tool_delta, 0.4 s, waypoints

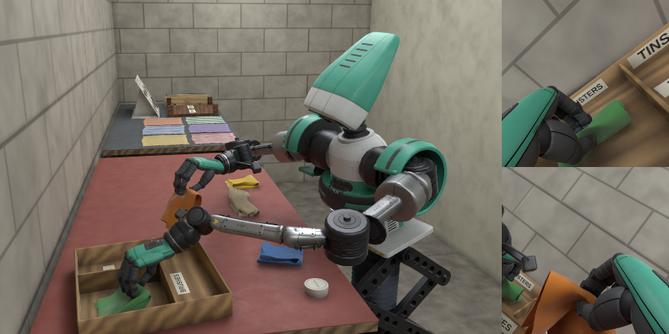R -180 436 1261, -57 70 -44, -56 -72 -42, 0, tips 15 40 123, 21 55 125, 4 53 125, -13 50 122, -27 51 110. L -272 586 1021, -31 95 -11, 89 32 32, 0, tips 16 -38 124, 22 -55 126, 4 -53 125, -13 -48 122, -27 -50 110. Base. Camera 641, 0 28 96, 100 0 0

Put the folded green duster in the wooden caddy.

R500500500t502518492i499489496m501494497r500500499l500500500 L500511505496500500499t501479491i498513495m501506497r500501499l500500500 B500500500
